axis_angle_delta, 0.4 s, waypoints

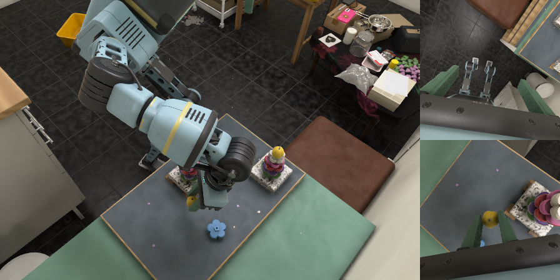R 490 -545 94, -38 -24 -89, -52 85 0, 29. L 431 -34 345, 0 0 -100, 0 -100 0, 110. Base. Camera 648 -824 835, -22 52 -83, 90 42 2

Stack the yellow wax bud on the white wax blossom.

right position: -1.7 2.8 5.7; rotation: -0.01 0.01 1.00 27.5; gripper: 1.9
left position: 0.0 0.0 0.0
base: 0.0 0.0 0.0
